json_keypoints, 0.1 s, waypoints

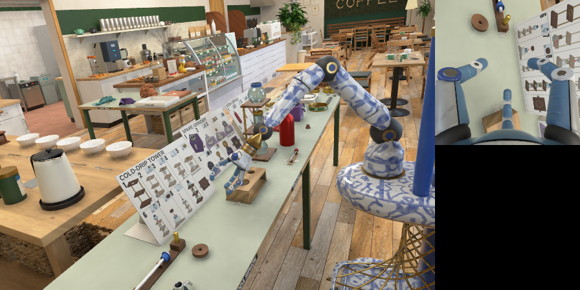R 591 377 967, 49 52 -69, 81 -57 14, 78, tips 0 -47 146, 41 23 147, -41 23 147. Base. Camera 84 1285 1535, 46 -81 -36, -89 -45 -12
{"arm": {"points": [532.1, 313.8, 1050.8, 551.9, 404.7, 960.6, 630.7, 348.5, 974.2], "thumb": [0.0, -46.7, 146.4], "index": [40.8, 23.4, 146.6], "middle": [-40.7, 23.5, 146.8]}, "base": [0.0, 0.0, 0.000]}

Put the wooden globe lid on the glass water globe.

{"arm": {"points": [536.3, 404.2, 1010.4, 542.2, 491.6, 914.8, 630.8, 458.3, 940.0], "index": [40.8, 23.6, 147.1], "middle": [-40.9, 23.7, 146.8]}, "base": [0.2, 0.5, 0.000]}
